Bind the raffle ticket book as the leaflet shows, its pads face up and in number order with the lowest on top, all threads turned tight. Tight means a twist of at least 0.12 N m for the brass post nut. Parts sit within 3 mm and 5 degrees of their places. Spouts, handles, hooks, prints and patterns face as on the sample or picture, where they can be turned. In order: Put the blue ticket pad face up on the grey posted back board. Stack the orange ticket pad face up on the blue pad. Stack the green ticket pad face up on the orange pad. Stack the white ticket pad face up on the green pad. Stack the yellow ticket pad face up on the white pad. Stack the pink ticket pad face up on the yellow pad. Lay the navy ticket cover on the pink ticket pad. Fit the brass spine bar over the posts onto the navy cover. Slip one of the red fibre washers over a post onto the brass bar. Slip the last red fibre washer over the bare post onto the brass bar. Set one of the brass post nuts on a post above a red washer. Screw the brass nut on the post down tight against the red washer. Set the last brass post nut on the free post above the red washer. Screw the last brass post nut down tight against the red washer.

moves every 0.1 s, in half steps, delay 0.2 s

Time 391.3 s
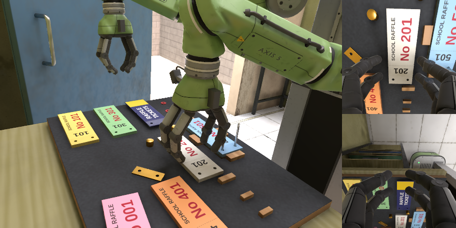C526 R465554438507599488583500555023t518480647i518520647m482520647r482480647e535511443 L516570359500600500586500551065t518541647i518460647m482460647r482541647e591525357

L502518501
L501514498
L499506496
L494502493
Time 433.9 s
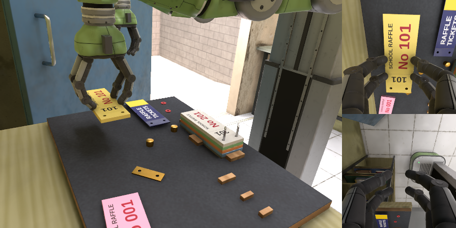C526 R461555494508599488583500556023t518480647i518520647m482520647r482480647e532512499 L469553376500600500586500552041t519528646i518471646m482471646r482531646e544499396

L583498507
L593500511
L597502511
L599502511
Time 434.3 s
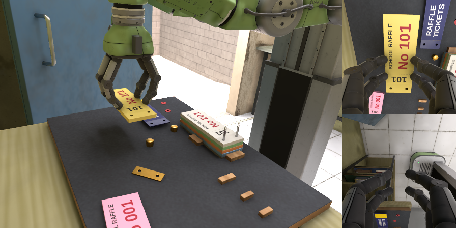C526 R462554494507599488583500556023t518480647i518520647m482520647r482480647e532512499 L484552377499600500586501552041t519528646i518471646m482471646r482531646e555507398

L601500510
L603500510
L603502510
L599502511499500496500
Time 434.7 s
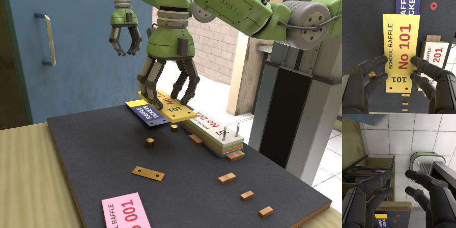C526 R462554494508599488583500556023t518480647i518520647m482520647r482480647e532512499 L505553380499600500586501552041t519528646i518471646m482471646r482531646e573513402

L586502508
L569504507
Re500502500 L543510504e537490512
L521514502
